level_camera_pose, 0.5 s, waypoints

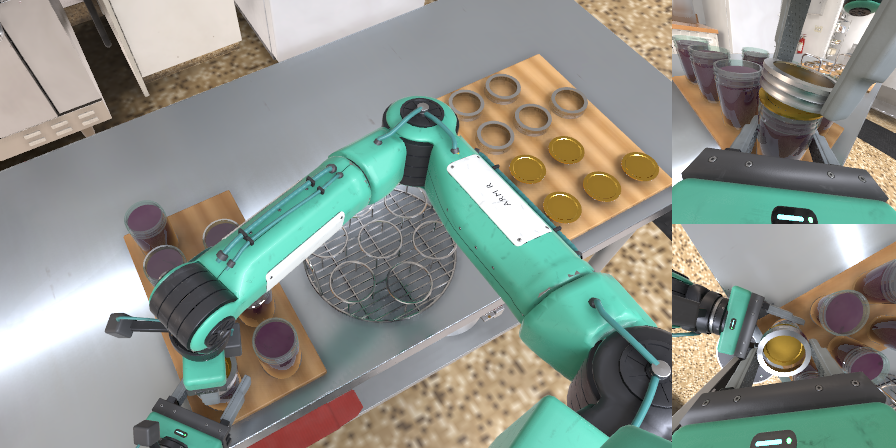R -189 752 224, -13 99 -2, -17 0 99, 72. L -189 830 236, 36 24 90, 93 0 -37, 65. Base. Camera 882, -2 86 52, 100 2 0
R453688306487599498483500599072 L453707309536524590593500463065 B500500500

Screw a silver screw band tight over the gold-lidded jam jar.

R452690306489599498483500599060 L453707309536524590593500463050
